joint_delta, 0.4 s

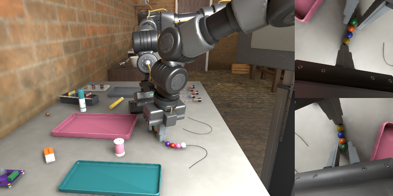R joints 87 25 -104 94 -57 1 76, 546 -99 17, 5 32 -94, 99 -13 0, 22. L joints 95 0 -119 76 -48 16 80, 556 -29 15, -2 -25 -97, -100 3 1, 0. Torso joints 706. Base. Camera 808 463 331, -37 -87 -33, -92 40 -2

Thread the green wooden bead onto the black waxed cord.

R508495493497480505503500 L500501500501500500500501
